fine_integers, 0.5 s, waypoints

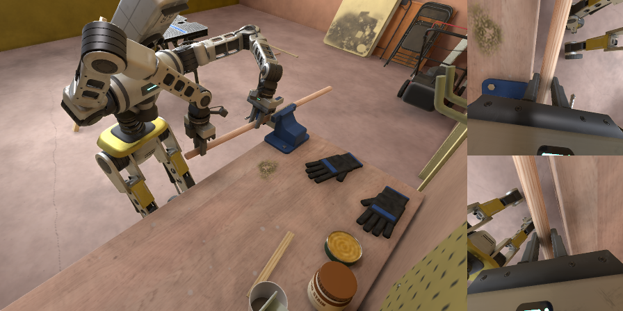R 314 -18 82, 0 0 -100, 96 -27 0, 24. L 386 232 82, -8 -25 -96, -96 28 0, 24. Camera 766 -557 708, -37 63 -68, 83 55 6
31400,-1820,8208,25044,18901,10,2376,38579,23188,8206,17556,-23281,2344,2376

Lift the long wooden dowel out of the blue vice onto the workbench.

35291,-2801,10949,24267,19906,-12,8,40269,22760,11048,18611,-22619,2411,0
